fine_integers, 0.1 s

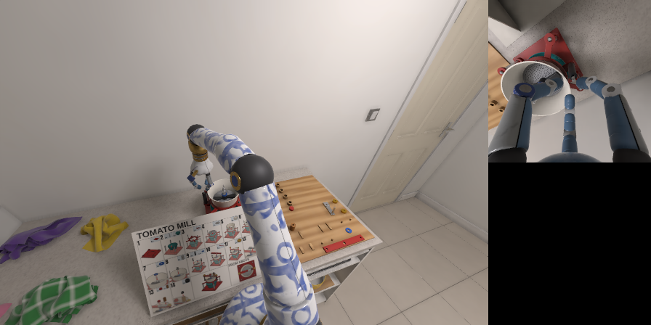R 599 137 1115, 1 4 -100, 87 49 3, 26, tips 0 -21 146, 18 10 147, -18 11 147. Base. Camera 25 126 1621, 78 -24 -57, -30 -96 0
59866,13663,111497,-15727,-27071,-579,2564,0,-2079,14621,1799,1022,14679,-1805,1071,14678,0,0,0

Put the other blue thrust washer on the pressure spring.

58036,9741,111871,-15607,-27137,-576,4006,0,-2834,14719,2409,1369,14677,-2424,1441,14680,0,3,0
